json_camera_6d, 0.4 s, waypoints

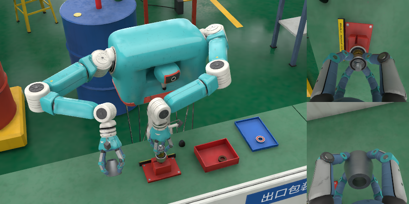R -147 249 1405, 13 99 8, -72 5 69, 52, tips 0 -31 122, 32 0 122, 0 34 123, -32 0 123. L 30 192 1582, 3 77 63, 92 23 -33, 29, tips 0 22 122, 21 0 122, 0 -21 122, -22 0 122. Base. Camera 1304, -4 -77 -64
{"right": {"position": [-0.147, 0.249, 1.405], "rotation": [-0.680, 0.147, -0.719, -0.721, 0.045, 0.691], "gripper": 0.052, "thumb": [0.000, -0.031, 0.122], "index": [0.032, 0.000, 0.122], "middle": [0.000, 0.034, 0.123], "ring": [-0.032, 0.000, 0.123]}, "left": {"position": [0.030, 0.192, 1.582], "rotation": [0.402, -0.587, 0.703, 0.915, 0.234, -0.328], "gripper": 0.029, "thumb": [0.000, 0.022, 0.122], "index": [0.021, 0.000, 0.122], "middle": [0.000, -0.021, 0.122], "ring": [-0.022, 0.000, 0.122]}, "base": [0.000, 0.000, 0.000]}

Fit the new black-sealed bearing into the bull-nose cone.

{"right": {"position": [-0.147, 0.250, 1.404], "rotation": [-0.680, 0.149, -0.718, -0.721, 0.044, 0.691], "gripper": 0.037, "thumb": [0.000, -0.001, 0.108], "index": [-0.013, 0.006, 0.092], "middle": [0.000, -0.012, 0.092], "ring": [0.013, 0.006, 0.092]}, "left": {"position": [0.030, 0.210, 1.597], "rotation": [0.403, -0.594, 0.697, 0.915, 0.235, -0.328], "gripper": 0.015, "thumb": [0.000, -0.009, 0.100], "index": [-0.020, 0.000, 0.088], "middle": [0.000, 0.022, 0.086], "ring": [0.020, 0.000, 0.087]}, "base": [0.000, 0.000, 0.000]}
